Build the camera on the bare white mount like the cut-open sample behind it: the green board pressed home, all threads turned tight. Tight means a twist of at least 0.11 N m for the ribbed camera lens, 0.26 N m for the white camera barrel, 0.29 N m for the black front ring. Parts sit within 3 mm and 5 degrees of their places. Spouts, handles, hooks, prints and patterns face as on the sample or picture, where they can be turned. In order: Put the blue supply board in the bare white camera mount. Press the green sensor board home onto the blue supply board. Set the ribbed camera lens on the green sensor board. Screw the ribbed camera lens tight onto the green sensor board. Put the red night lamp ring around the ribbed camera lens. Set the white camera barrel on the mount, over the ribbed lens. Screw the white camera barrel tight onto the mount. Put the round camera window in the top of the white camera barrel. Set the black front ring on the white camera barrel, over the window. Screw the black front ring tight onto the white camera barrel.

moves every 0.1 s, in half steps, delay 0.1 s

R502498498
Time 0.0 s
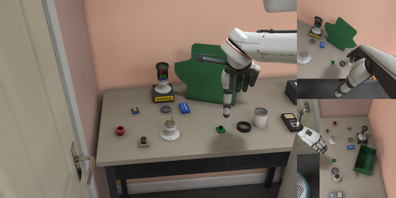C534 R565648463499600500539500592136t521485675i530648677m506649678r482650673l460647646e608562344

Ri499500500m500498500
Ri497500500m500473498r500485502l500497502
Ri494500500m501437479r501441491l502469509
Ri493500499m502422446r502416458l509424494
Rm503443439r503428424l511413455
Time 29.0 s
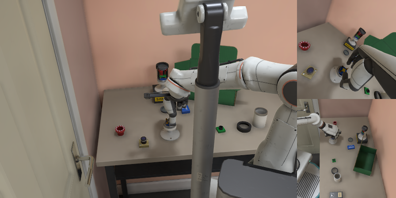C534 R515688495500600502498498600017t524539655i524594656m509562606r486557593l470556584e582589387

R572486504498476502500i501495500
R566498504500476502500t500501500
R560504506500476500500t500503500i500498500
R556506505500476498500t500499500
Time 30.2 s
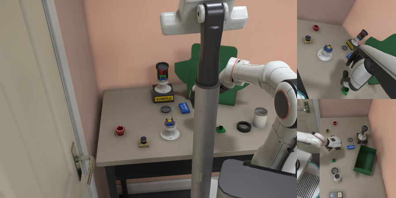C534 R548689497499600501446499584009t524544654i525588656m509562605r486557594l470556585e574591375

R568530506500464500500
R570536504500464500500
R570544504498468498500
R558546503498474498500
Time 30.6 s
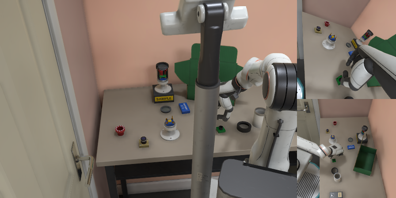C534 R562695498499600501426498568009t525544655i525588656m509562605r486557594l470556585e572588389

R534538502498484498500
R516526499500492498500
R506512498
hold
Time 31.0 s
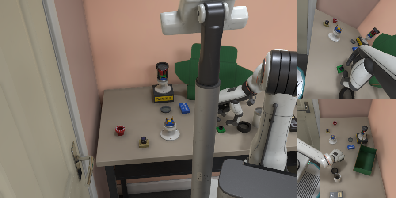C534 R571704499499600500418499557009t525544655i525588656m509562605r486557594l470556585e574588400

hold
hold
hold
R500500498
R496502496
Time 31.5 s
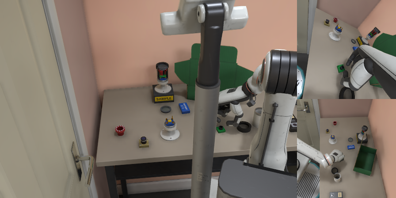C534 R571704499499600500418499557009t525544655i525588656m509562605r486557594l470556585e575588400

R492504494
R492506494
R494508496
R496510496
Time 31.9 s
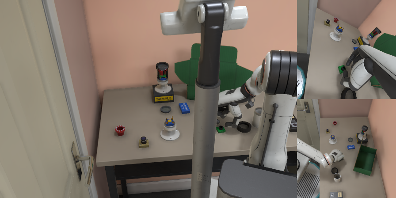C534 R569705498500600500418499557009t525544655i525588656m509562605r486557594l470556585e574588400

R496510494
R496508494
R496508496500500500500
R496508498
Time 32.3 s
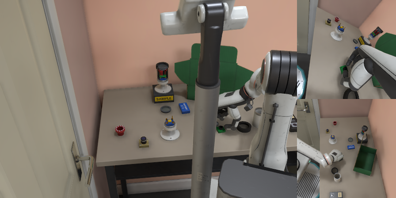C534 R568708497500600500418499557009t525544655i525588656m509562605r486557594l470556585e574588400

R498510498
R500510498
R500508498
R500498498
